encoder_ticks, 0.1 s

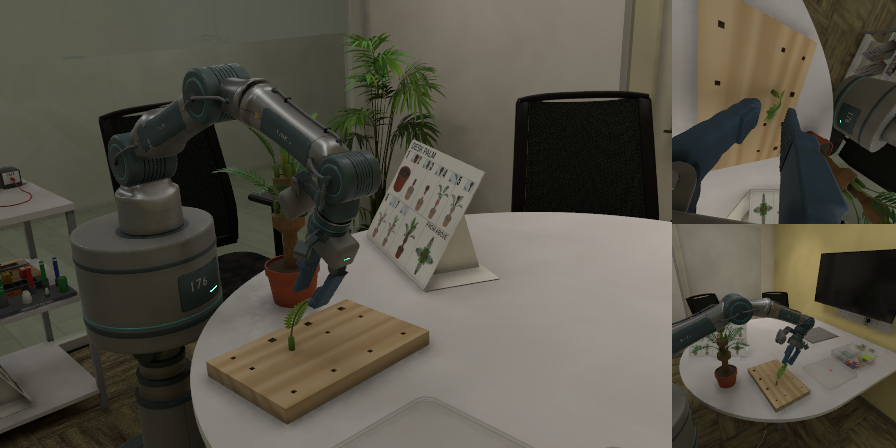R joints 22 59 52 -3 98 -92, 597 -239 172, -47 14 -87, -82 30 49, 30. Torso joints 145. Base. Camera 1189 -1202 652, -45 84 -31, 89 46 -5
2297,2724,2641,2019,3159,1004,30,145,0,0,2048

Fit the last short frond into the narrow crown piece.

2293,2718,2699,2014,3115,1000,30,145,0,0,2048
